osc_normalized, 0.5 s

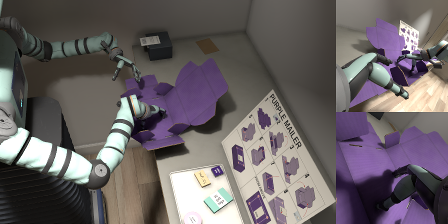R 517 5 863, 3 1 -100, 88 48 3, 81, tips 13 -8 102, 18 89 104, 3 89 105. L 439 190 943, -23 -90 -38, -97 23 5, 81, tips 13 11 103, 18 -86 105, 4 -90 105. Base. Camera 392 -895 1956, 13 65 -75, 98 -21 0

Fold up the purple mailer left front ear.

[0.003, -0.002, -0.002, 0.000, 0.000, 0.000, -0.99, -0.007, -0.002, -0.004, 0.000, 0.000, 0.000, 0.000, 0.000, 0.000, 0.499, -0.158, 0.123, -0.477, -0.042, 0.147, -0.99, 0.000, 0.000, 0.000, 0.000, 0.000, 0.000, 0.000, 0.000, 0.000, 0.000, 0.000, 0.000]
